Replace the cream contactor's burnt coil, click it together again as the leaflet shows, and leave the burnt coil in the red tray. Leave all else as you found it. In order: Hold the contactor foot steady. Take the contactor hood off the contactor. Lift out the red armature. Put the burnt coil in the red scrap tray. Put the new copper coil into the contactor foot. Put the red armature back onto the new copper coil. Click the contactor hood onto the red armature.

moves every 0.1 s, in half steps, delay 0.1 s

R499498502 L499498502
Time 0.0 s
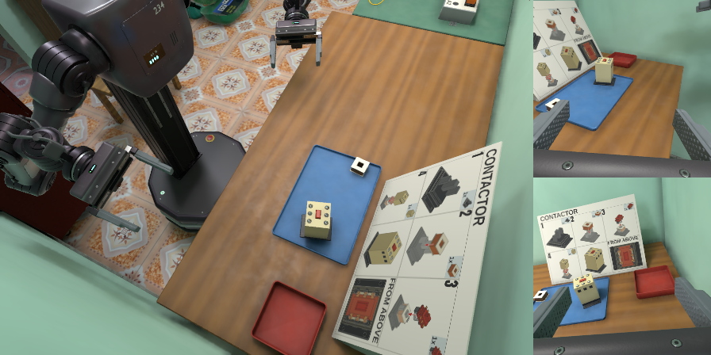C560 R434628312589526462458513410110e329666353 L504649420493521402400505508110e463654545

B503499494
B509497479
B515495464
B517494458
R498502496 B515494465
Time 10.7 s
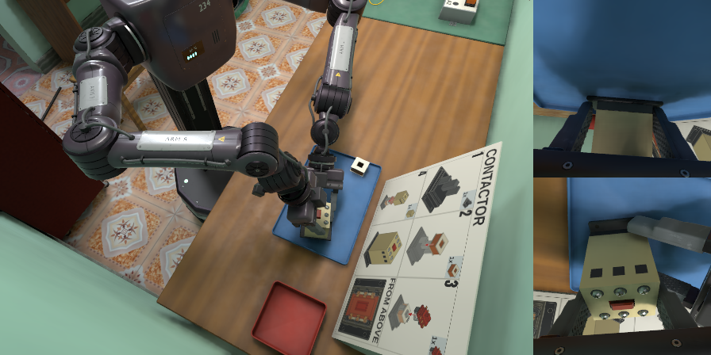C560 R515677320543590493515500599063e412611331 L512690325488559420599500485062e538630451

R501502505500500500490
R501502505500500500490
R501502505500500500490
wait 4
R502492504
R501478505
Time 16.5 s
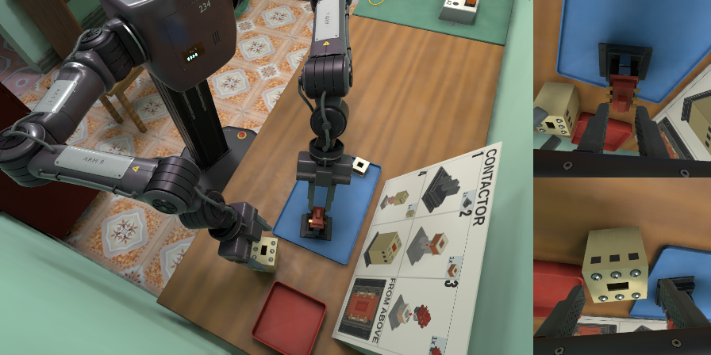C560 R481674303543590494515499599080e380609329 L512669322493589455599500485028e522604429

R513472542497500501500
R508488526
R503496511
hold
hold
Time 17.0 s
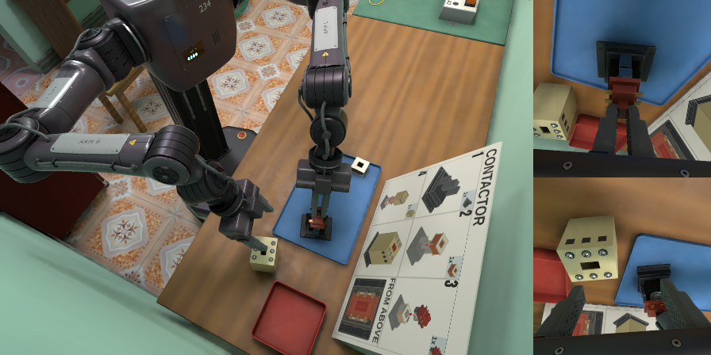C560 R483667311543590493516500599080e380607329 L512672320493588454599500485009e521606427

hold
hold
L500484504
R504498505500500500474 L501466505
R523496520 L518454513
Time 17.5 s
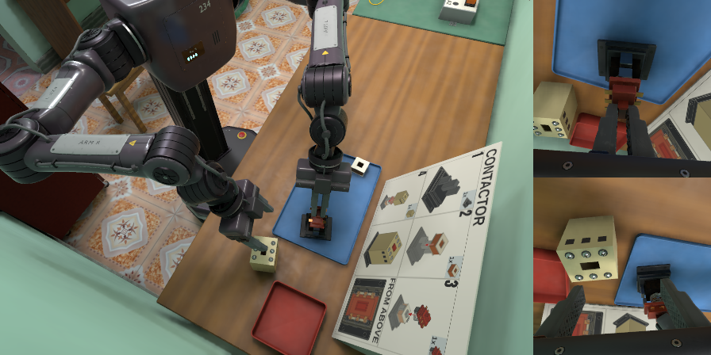C560 R483667311543590493515500599080e380607329 L512670320493588454599500485009e521606427

R545500537e543490497 L539454525
R562512549 L563462538500500500500
R565524551 L582472549e529482537
R551536540 L588478552
R527540525 L584478550
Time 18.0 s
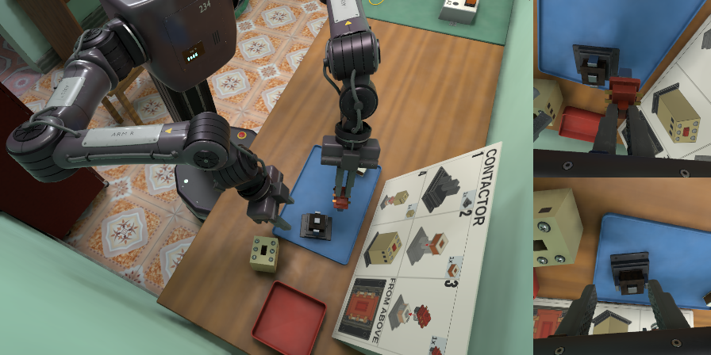C560 R497671321543590493515500599054e391606329 L528660329493588454599500485009e526600435

R510526510 L582480549501500498500
L584478550499500497500
R498498503 L586478551
L584480550
L570482542
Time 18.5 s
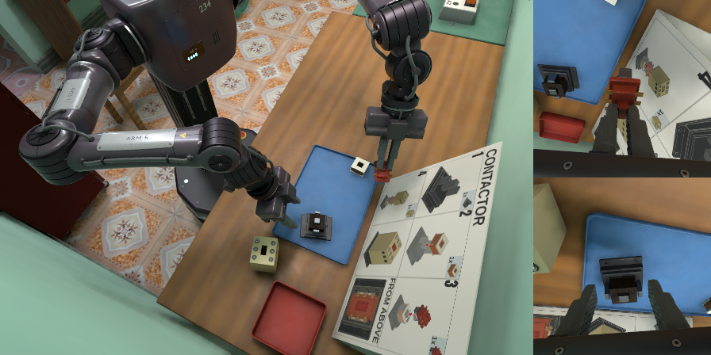C560 R499676323543590493515500599054e395608329 L552655342493588453599499485009e533598445

L551486531
L525492517
hold
hold
hold
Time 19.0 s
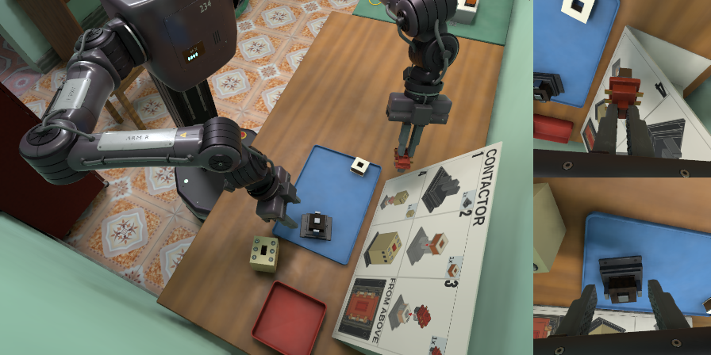C560 R499676323543590493515500599054e395608329 L561653347494588454599499485009e534597448

hold
L495498504
hold
hold
hold
R522520499
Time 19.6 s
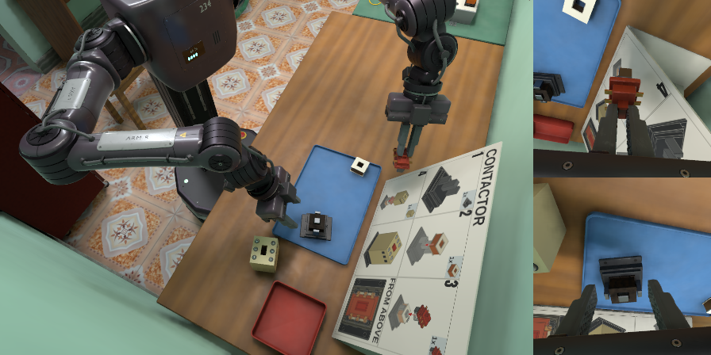C560 R499676323543590493515500599054e395608329 L561653347494588454599499485009e535597448

R541542496
R543550497 L499500502
R533542498
R514524499
hold
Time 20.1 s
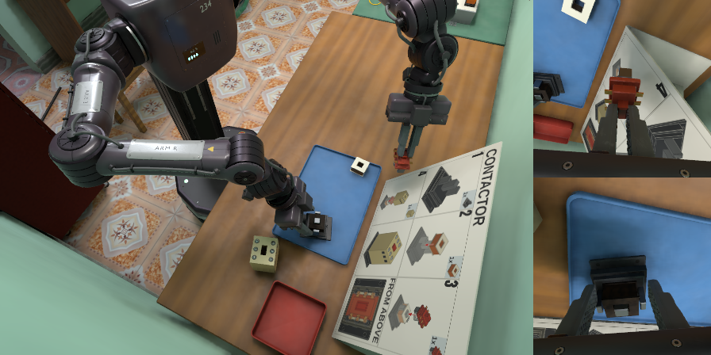C560 R509686322543590493515500599054e404612329 L561653347493588454599499485009e535597448

hold
R499498502500500500460
R501498503500500500460
R499498502500500500460
R499498502500500500460
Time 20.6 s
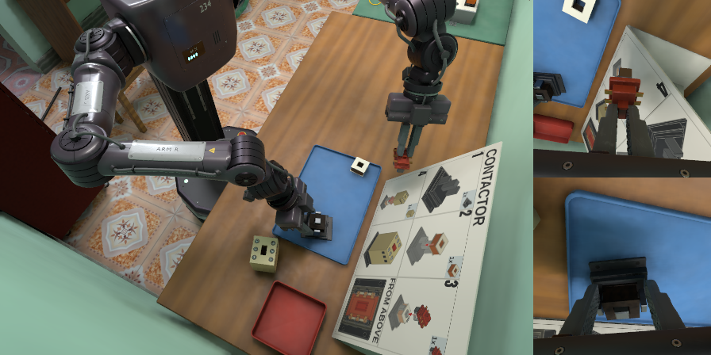C560 R509686322543590493515500599041e405613329 L561653347494588454599499485009e535597448

R498498503500500500462
hold
hold
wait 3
R497482501
R497466501e505480503
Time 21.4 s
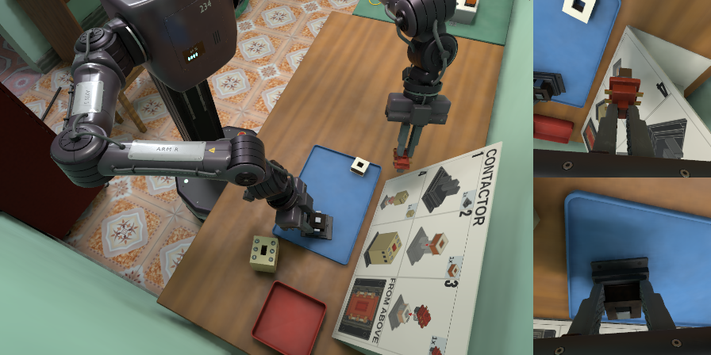C560 R509686322543590493515500599037e405613329 L561653347494588454599499485009e535597448

R499458502 Le494494494
R498458499
R493460484500506500500
R484466463500514500500
R473480438500522500500
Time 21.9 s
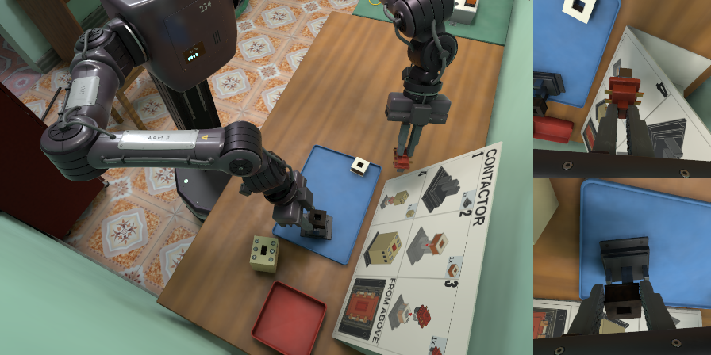C560 R508676319543590492519500598037e404608330 L561653347494588454599499485009e534596449

R464496417500530500500
R461504411498532499500
R461504411498530499500
R463502412500530500500e500502500
R462502414500532500500e509498500
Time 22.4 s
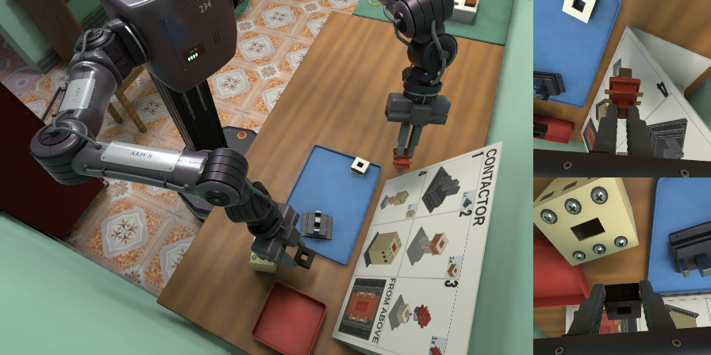C560 R498676296539590481544500590037e399608329 L561653347494588454599499485009e534596449

R462502414497532501500e511502501
R463502416497530501500e518506501
R470502432500524500500e520506502
R478500453500518500500e521502503
R486500476498510499500
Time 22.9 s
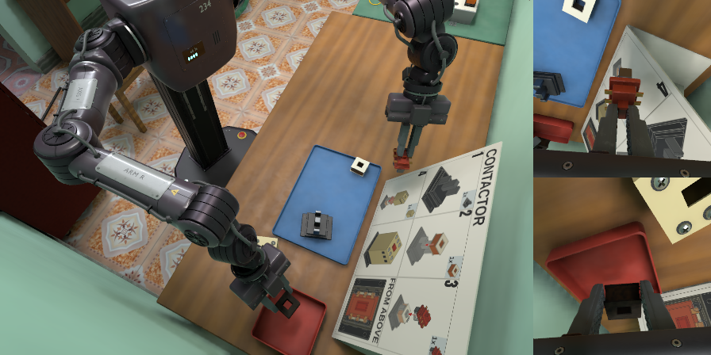C560 R489677274533590472566499575037e400609329 L561653347494588454599499485009e534596449

hold
R498496503
hold
R502502501
R509524489
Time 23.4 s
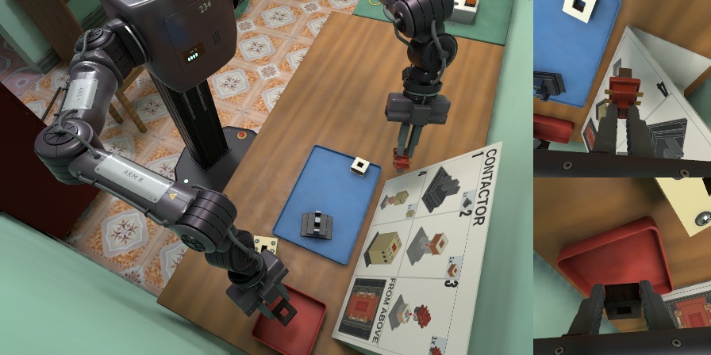C560 R488677271532590470569500573037e401609329 L561653347494588454599499485009e534596449

R517548478500498500500
R514558483
R506552494
R500534500
R498514503498500499517
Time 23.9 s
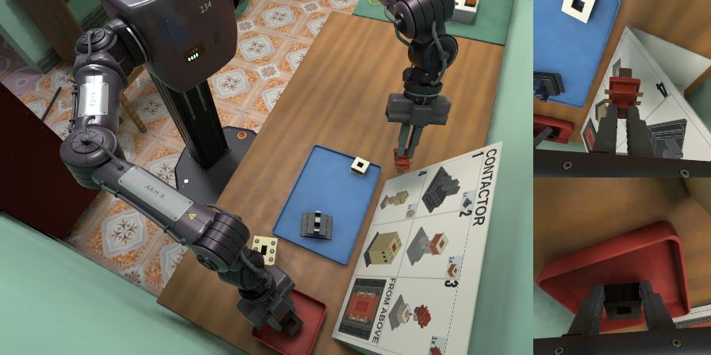C560 R491690267532590471568500573037e407615330 L561653347493588454599499485009e534596449

hold
hold
hold
hold
hold
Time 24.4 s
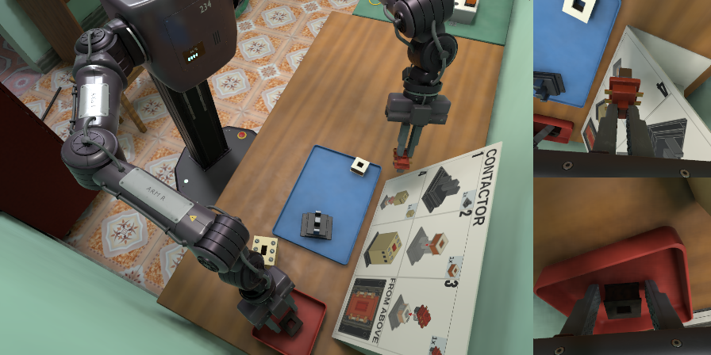C560 R491691267532590470568500573053e407616330 L561653347494588454599499485009e534596449

hold
hold
R492470509
R488440521
R499430543500498500500
R515436566500496500500e495468501
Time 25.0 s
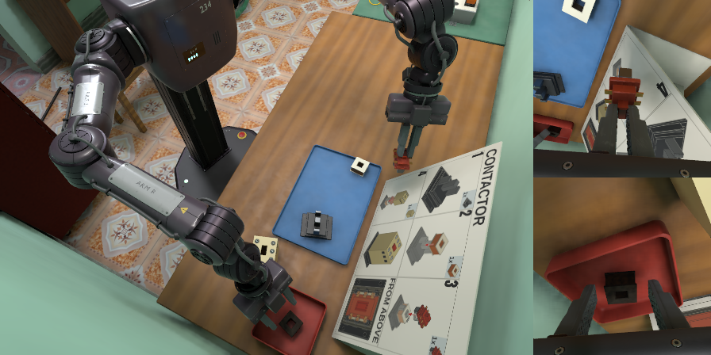C560 R490683270533590470568500574054e404613329 L561653347493588454599499485009e534596449

R530456584500496500500
R542474595499496502500
R546488600501496503500
R548494601500494500500
R545498602e534496508
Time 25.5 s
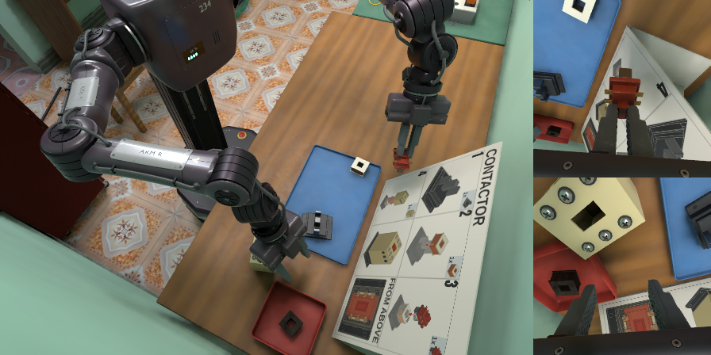C560 R500675294533590471565501576054e404608330 L561653347494588454599499485009e534596449

R545498602500496500500e544494511
R546498600500494500500e548496513
R546500600500494500500e553498516
R545500599500496500500e560500520
R546498600500496500500e562502524
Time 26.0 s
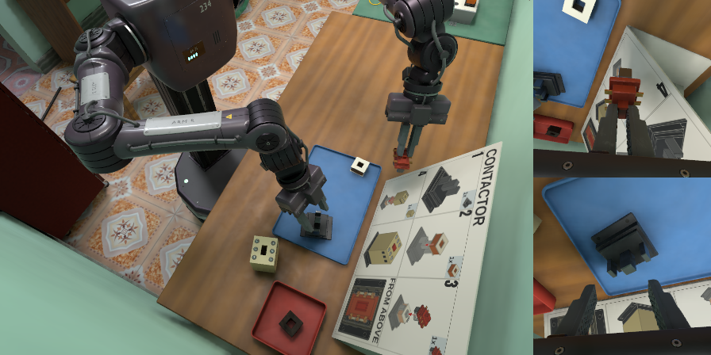C560 R513675322535590472561501579054e414606332 L561653347494588454599499485009e534596449

R544498601502494501500e560498528
R544500601500494500500e566500533
R545504599500496500500e566502538
R546508597501496498500e566502542
R546514597500494500500
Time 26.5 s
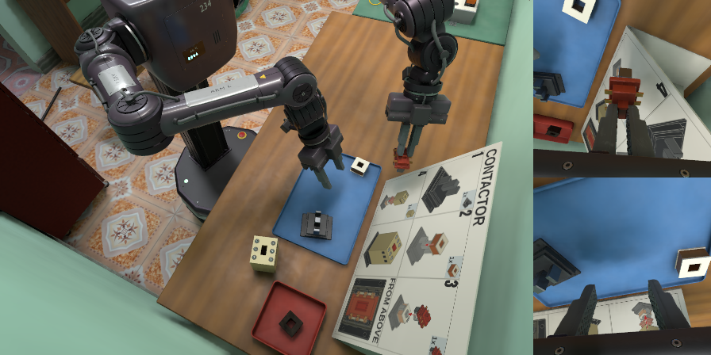C560 R526675349536590474558500582054e431606340 L561653347494588454599499485009e534596449

R542516595500494500500
R535516580
R524514560501498498500
R512506532
R501500510498498499500
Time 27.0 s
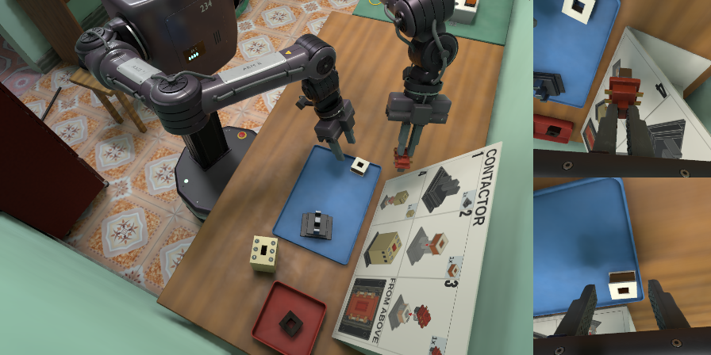C560 R536680370537590476555500584054e446608352 L561653347493588453599499485009e534596449

hold
hold
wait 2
R497498498
R495498497
hold
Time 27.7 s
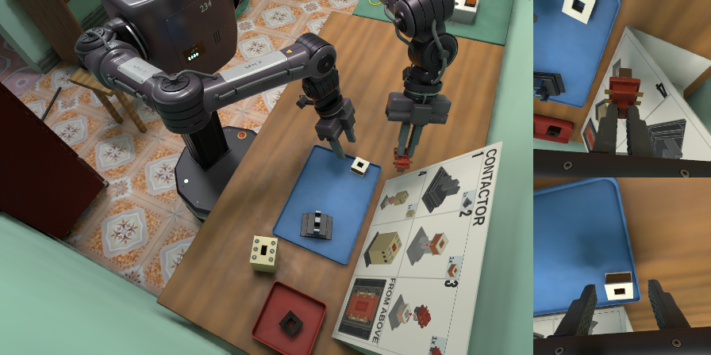C560 R536680370537589475554501584054e446608353 L561653347493588453599499485009e534596449

hold
hold
R511518488
R525540477503500499500
R526546478
